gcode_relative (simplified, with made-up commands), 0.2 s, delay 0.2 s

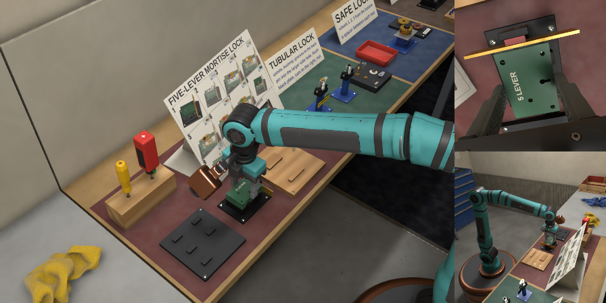R 630 123 66, 0 0 -100, -100 5 0, 58. Base. Camera 143 779 1014, 45 -55 -70, -79 -62 -3

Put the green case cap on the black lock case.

G91 G1 X-0.3 Y0.3 Z-0.8 A0.0 B0.0 C0.0 S51.7
